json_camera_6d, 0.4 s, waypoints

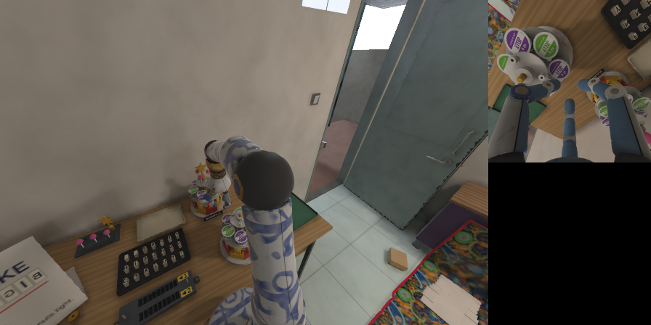R -96 170 693, 1 84 55, -66 -41 63, 33, tips 0 -25 146, 21 12 146, -21 12 146. Base. Camera 769, 0 -84 -55
{"arm": {"position": [-0.096, 0.170, 0.693], "rotation": [-0.750, 0.366, -0.551, -0.661, -0.407, 0.630], "gripper": 0.033, "thumb": [0.000, -0.025, 0.146], "index": [0.021, 0.012, 0.146], "middle": [-0.021, 0.012, 0.146]}, "base": [0.000, 0.000, 0.000]}

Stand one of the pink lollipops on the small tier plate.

{"arm": {"position": [-0.223, 0.160, 0.761], "rotation": [-0.813, 0.317, -0.488, -0.581, -0.469, 0.665], "gripper": 0.034, "thumb": [0.000, -0.025, 0.146], "index": [0.022, 0.012, 0.146], "middle": [-0.022, 0.013, 0.146]}, "base": [0.000, 0.000, 0.000]}
